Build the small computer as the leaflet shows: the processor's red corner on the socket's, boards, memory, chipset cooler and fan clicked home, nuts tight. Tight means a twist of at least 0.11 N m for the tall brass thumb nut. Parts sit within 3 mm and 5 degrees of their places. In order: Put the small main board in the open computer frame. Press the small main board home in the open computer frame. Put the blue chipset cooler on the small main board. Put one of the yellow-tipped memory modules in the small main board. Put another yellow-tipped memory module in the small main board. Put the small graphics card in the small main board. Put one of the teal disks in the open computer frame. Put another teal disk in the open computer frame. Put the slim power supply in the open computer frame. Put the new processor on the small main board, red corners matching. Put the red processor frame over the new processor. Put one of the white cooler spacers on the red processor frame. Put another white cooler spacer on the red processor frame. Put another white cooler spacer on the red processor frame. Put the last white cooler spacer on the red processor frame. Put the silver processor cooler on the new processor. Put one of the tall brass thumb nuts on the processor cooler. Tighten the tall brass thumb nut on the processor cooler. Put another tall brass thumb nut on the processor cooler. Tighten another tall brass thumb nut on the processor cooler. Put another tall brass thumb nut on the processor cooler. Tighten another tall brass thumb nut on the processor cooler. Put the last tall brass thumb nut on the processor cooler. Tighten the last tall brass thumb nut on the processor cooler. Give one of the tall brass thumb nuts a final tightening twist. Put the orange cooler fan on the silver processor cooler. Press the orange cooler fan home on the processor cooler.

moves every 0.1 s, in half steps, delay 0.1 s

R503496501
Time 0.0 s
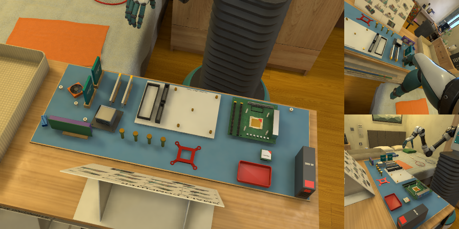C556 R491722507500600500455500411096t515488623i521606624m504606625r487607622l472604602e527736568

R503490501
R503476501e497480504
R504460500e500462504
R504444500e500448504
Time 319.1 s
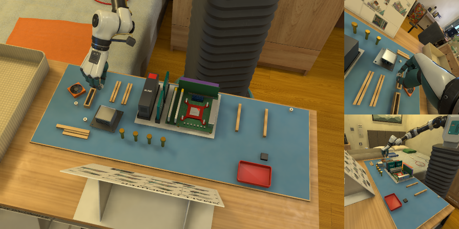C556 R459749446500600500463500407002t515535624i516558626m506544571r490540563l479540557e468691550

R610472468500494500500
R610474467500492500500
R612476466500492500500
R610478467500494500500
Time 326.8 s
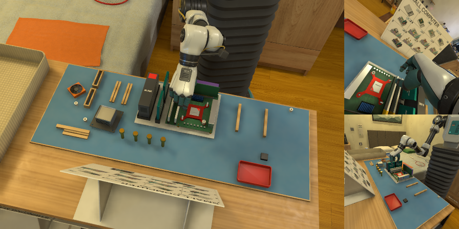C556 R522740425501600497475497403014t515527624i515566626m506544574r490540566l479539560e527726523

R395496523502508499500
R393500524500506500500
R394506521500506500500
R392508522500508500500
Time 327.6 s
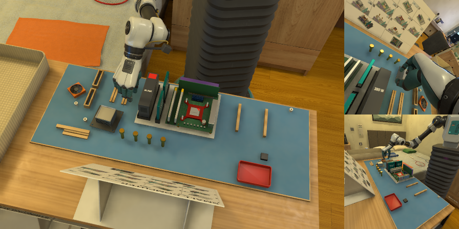C556 R477744433500600499466499406014t515527624i515566626m506544574r490540566l479539560e485709537

R396524520500508500500
R396526520500508500500
R396528520501508502500
R398530521501506502500
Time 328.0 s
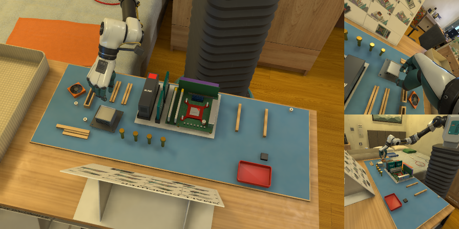C556 R455750437501600499460500408014t515527624i515566626m506544574r490540566l479539560e476701540

R402534520501506502500
R406538518500506500500
R426538514500506500500
R448532511
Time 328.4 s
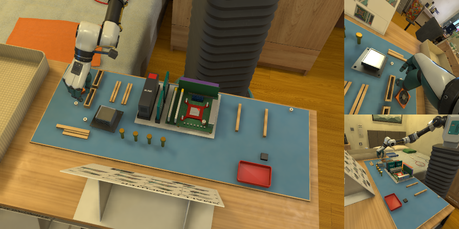C556 R435757440501600500457500410014t515527624i515566626m506544574r490540566l479539560e476699536

R474524506501502502500
R491512504
R501504502
hold
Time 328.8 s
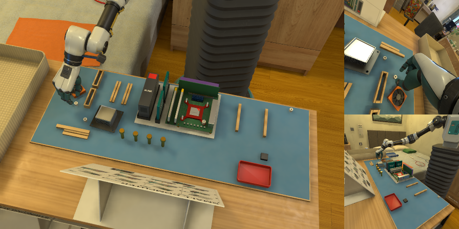C556 R429762441501600500455501410014t515527624i515566626m506544574r490540566l479539560e478700533

hold
hold
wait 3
R505494502
hold
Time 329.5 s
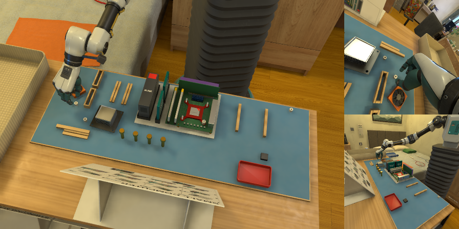C556 R429763441501600500455500410014t515527624i515566626m506544574r490540566l479539560e479701533

hold
hold
R503514503
R502530506498502501500
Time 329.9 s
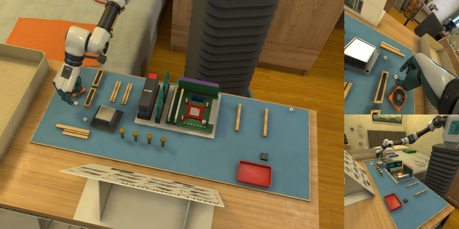C556 R429763441500600500455500411014t515527624i515566626m506544574r490540566l479539560e479701532

R504530505
R503518503
R503510501
R503504501501500502500
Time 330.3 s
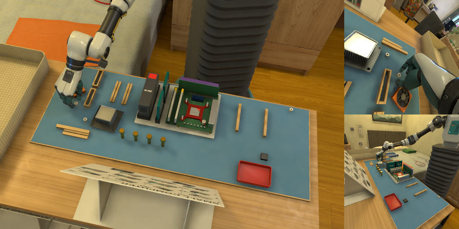C556 R429769441500600499455500411014t515527624i515566626m506544574r490540566l479539560e481703531

R503500503
hold
hold
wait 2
Rt501505500i501494500
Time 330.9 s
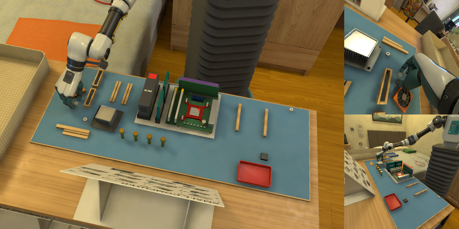C556 R429770442500600500455500411014t515527624i515566626m506544574r490540566l479539560e482703530

hold
Rt500505500i500494500
Rt500504500i500494500
Rt500504500i501494500
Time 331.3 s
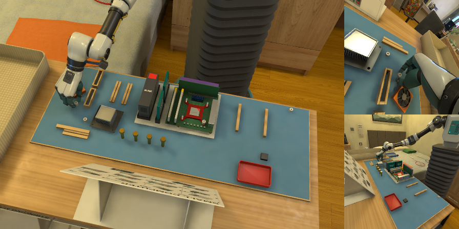C556 R429770442500600500455500411005t515532624i516559626m506544574r490540566l479539560e482703530

Rt500504500i501494500
Rt500502500i501496499
Rt500503499m500499498r500500499l500500499
R503490501m500499497r500500498l500500498
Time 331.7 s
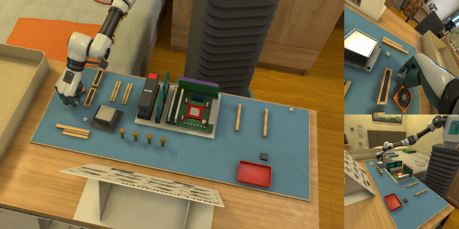C556 R429770442500600500455500411002t515533625i516557626m506544573r490540565l479539559e482703530

R503476501r500500497
R503472501m500500498l500501498
R503480503
hold
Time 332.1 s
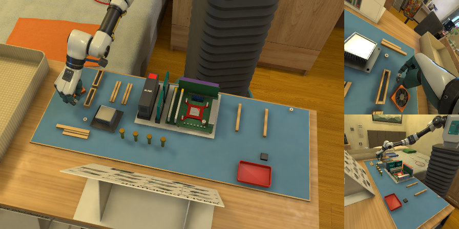C556 R429766441500600500455500411002t515533625i516557626m506543571r490540563l479540557e480702532

hold
hold
R519482499500498500500
R537468495
R560456492500496500500
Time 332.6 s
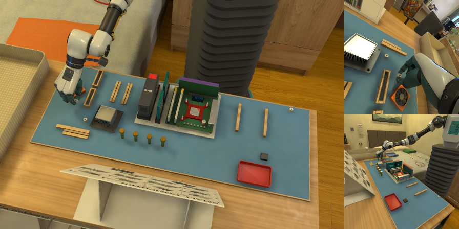C556 R431764441500600500455500411002t515533625i516557626m506543571r490540563l479540557e479702535

R578452489500494500500
R593450484500492500500
R601452483501492497500
R605454482501490497500
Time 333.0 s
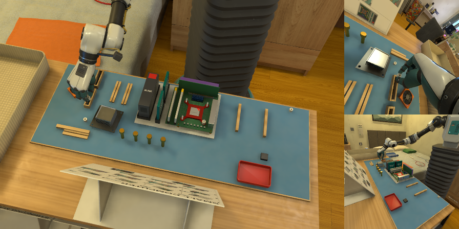C556 R447755438499600500459499409002t515533625i516557626m506543571r490540563l479540557e477702540

R605456482501490497500
R607458481502490499500
R606460479500492500500t501503499i500497499
R607464481500492500500
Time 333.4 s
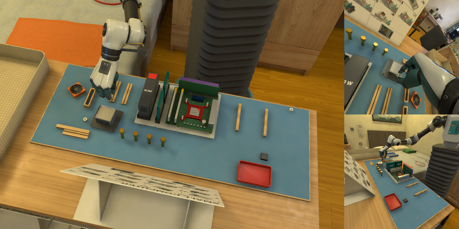C556 R469747435500600500465500406002t515533624i516557626m506543571r490540563l479540557e483708538

R609466480501490497500
R609470480502490499500
R609476480502492499500
R611482479500492500500
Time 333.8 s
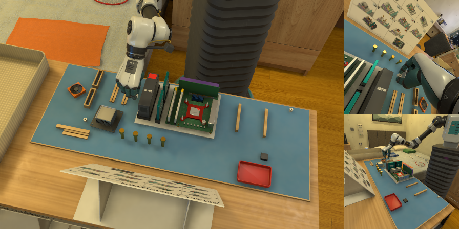C556 R491741431501600501471501404002t516533624i516557626m506543571r490540563l479540557e499718530

R611488479500490500500
R611500481500490500500
R608516483502490499500
R591544485502492499500
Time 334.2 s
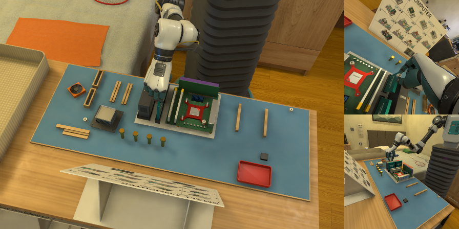C556 R516741427501600501478501402002t516533624i516557626m506543571r490540563l479540557e522725523

R573566487500494500500
R543570495
R519556499
R505536502
